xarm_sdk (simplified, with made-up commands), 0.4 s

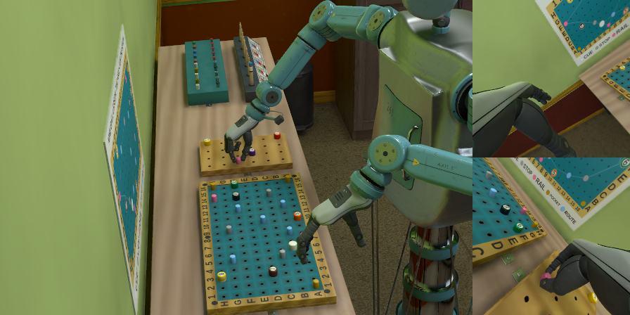R 395 -517 43, 6 1 -100, 99 9 6, 4, tips 15 33 125, 16 60 126, 7 43 74. L 416 344 328, 0 0 -100, -100 0 0, 96, tips 15 12 123, 21 -106 124, 4 -106 125. Base. Camera 815 1382 1189, -18 -84 -51, -97 25 -6
right.set_servo_cartesian([394.7, -517.2, 42.9, 176.3, -0.1, 95.3])
right.set_gripper_position(33)
right.move_thumb(15.1, 32.6, 124.7)
right.move_index(15.7, 59.5, 126.2)
right.move_middle(6.6, 43.2, 73.8)
left.set_servo_cartesian([416.3, 344.0, 327.7, 180.0, 0.0, -89.9])
left.set_gripper_position(850)
left.move_thumb(15.2, 12.0, 123.1)
left.move_index(21.2, -105.7, 124.2)
left.move_middle(4.1, -106.2, 125.3)
base.move(0.0, 0.0, 0.0)

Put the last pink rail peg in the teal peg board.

right.set_servo_cartesian([394.3, -516.3, 48.2, 176.4, -0.1, 95.4])
right.set_gripper_position(0)
right.move_thumb(16.0, 40.0, 121.9)
right.move_index(16.8, 51.2, 123.5)
right.move_middle(6.6, 43.2, 70.8)
left.set_servo_cartesian([416.2, 343.8, 327.7, 180.0, 0.0, -89.9])
base.move(-0.1, -0.1, 0.0)
